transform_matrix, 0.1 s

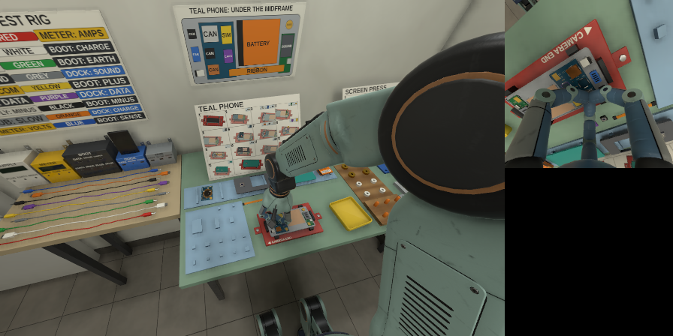R 357 36 823, -1 0 -100, 87 50 -1, 0, tips 0 -7 133, 6 4 132, -6 5 133. Base. Head -14 46. Camera 62 190 1396, 68 -17 -72, -25 -97 0
matrix: -0.497 0.868 -0.006 0.357 0.868 0.497 -0.003 0.036 0.001 -0.007 -1.000 0.823; gripper: 0.000; thumb: 0.000 -0.007 0.133; index: 0.006 0.004 0.132; middle: -0.006 0.005 0.133
base: 0.000 0.000 0.000
head: -0.248 0.798

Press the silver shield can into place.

matrix: -0.481 0.877 -0.006 0.359 0.877 0.481 -0.003 0.035 0.001 -0.007 -1.000 0.835; thumb: 0.000 -0.005 0.130; index: 0.003 0.002 0.129; middle: -0.002 0.001 0.129
